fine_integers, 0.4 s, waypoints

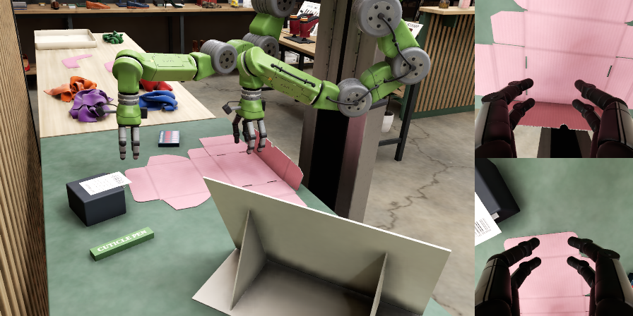R 631 -205 93, 9 2 -100, -39 -92 -5, 43, tips 18 -30 146, 18 30 146, -18 30 146, -18 -30 146. L 318 -22 107, 1 0 -100, -22 -98 0, 64, tips 18 40 147, 18 -40 147, -18 -40 147, -18 40 147. Base. Camera 1125 877 637, -58 -69 -43, -77 63 4
63098,-20525,9337,-30420,6243,-1268,4348,1824,-2960,14645,1842,2988,14644,-1842,2972,14640,-1842,-3013,14647,31779,-2193,10684,31220,-3453,95,6448,1841,4005,14668,1842,-4043,14700,-1842,-3990,14689,-1842,3996,14678,0,0,0

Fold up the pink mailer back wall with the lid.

65645,-22536,8382,-30849,4598,-1333,4360,1824,-2960,14643,1842,2996,14638,-1842,2981,14634,-1842,-3023,14641,27196,-7385,10680,30920,-4705,-32,6497,1841,4008,14668,1842,-4075,14702,-1842,-4022,14692,-1842,4008,14677,13,0,0
